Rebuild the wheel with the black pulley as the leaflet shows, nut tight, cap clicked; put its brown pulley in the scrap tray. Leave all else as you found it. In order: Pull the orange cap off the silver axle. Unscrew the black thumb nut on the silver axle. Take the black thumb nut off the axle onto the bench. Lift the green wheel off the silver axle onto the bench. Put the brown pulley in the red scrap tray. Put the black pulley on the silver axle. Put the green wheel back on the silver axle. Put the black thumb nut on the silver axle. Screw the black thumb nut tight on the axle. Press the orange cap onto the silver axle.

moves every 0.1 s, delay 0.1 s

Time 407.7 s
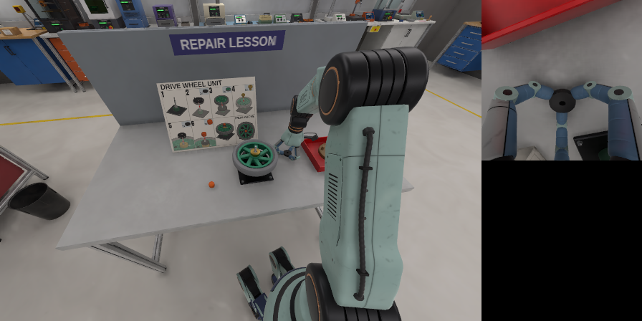C548 R552640385500600500439500420030t500478632i520511631m479512632e543530313

R500497500i480489486m521488485
R500493500
R499485500
R497475499500499499500
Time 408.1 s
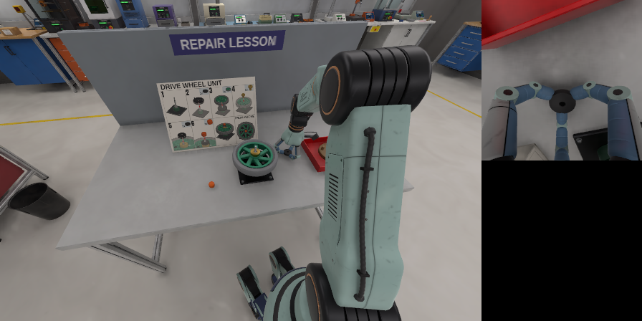C548 R552638385500600500439500420029t500479632i520511631m479512632e543529312

R491464495500496500500
R482454490500491500500
R473453485499487500500
R466456482499484500500
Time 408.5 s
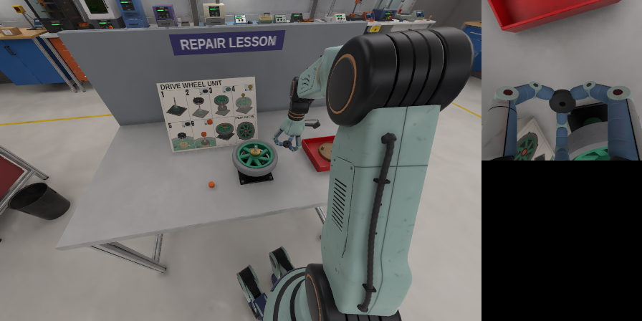C548 R546621382500600501447501415029t500479632i520511631m480512632e541523304

R461462479499482500500
R457468476499479500500i480490487m521487485
R453474474500477501500
R452482474500477501500
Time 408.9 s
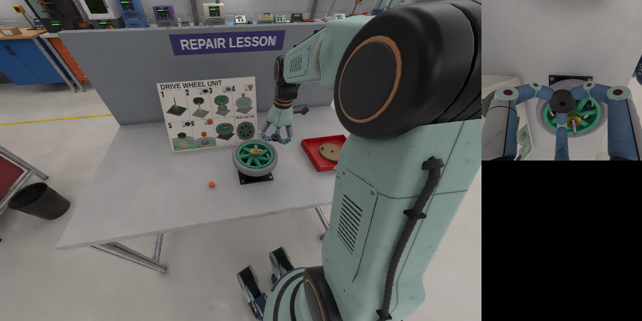C548 R529605372501600500474501403029t500479632i520511631m479512632e537516291

R457490477499480500500
R467497482499484500500
R480502489499490501500
R492504496
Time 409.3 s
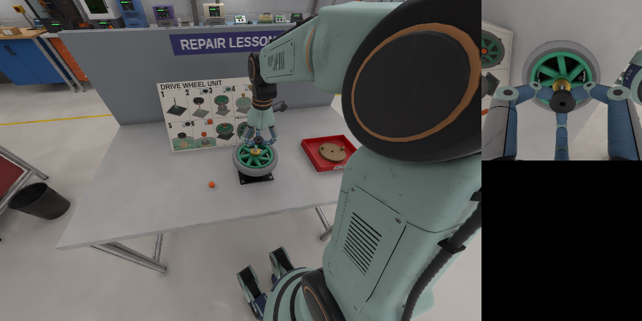C548 R512601362501600501502501400029t500479632i519512631m479512632e535514282

R498504500
hold
R500501500
hold
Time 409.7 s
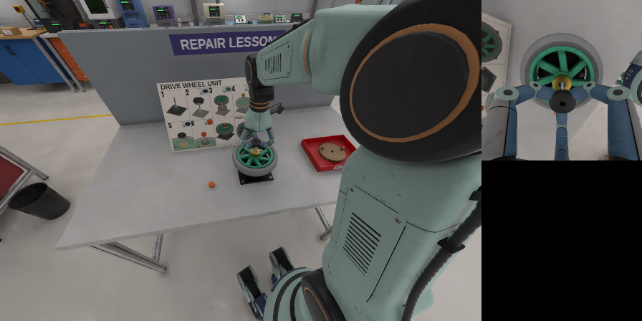C548 R511603362500600500503500400029t500479632i519512631m479512632e534514283

hold
R501503501
R502507502
R502510501
R500511500
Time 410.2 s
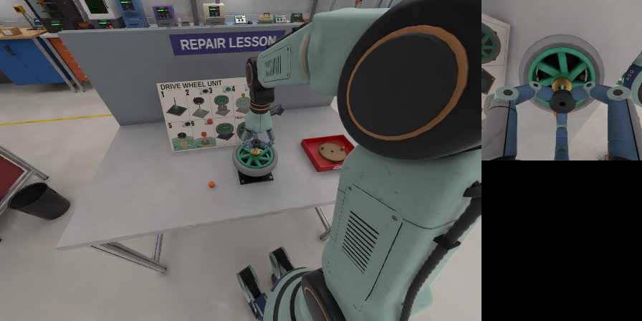C548 R512605363500600500503500400029t500479632i519512631m479512632e534514283

R500507500i480491488
R500504500
hold
hold
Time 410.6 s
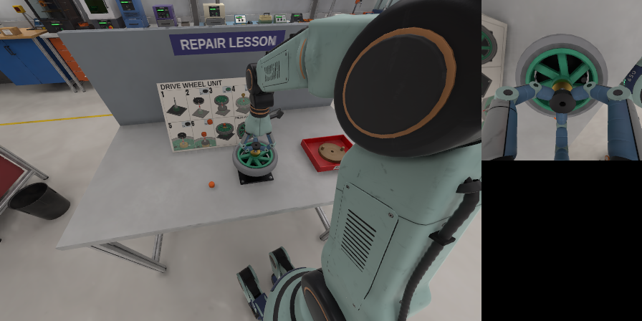C548 R511607362500600500503500400029t500479632i519512631m479512632e534514284

R500507500
R500513500500504500500
R501510500500524500500i480490487m522488484
R501504500500546500500
